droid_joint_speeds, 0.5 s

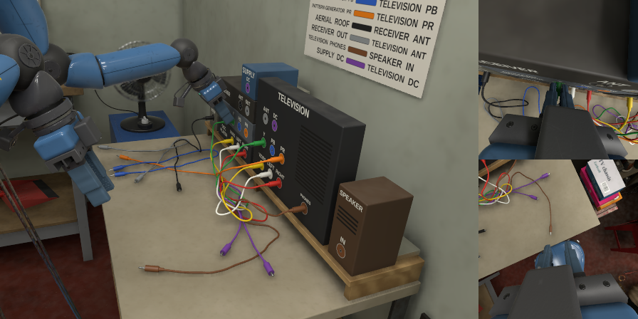R joints -50 -36 141 -23 -94 61, 257 -139 980, 41 -11 -91, -26 -96 0, 27. L joints 8 12 87 4 -65 -8, 632 275 928, 56 1 -83, 1 -100 0, 10. Torso joints 785. Base. Camera 235 -730 1308, 36 83 -43, 92 -38 5

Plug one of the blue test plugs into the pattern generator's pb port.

[-0.01, 0.00, 0.00, 0.00, 0.00, 0.01, 0.72, 0.00, -0.03, 0.07, 0.00, -0.04, 0.00, 0.76, 0.000, 0.000, 0.000, 0.000]
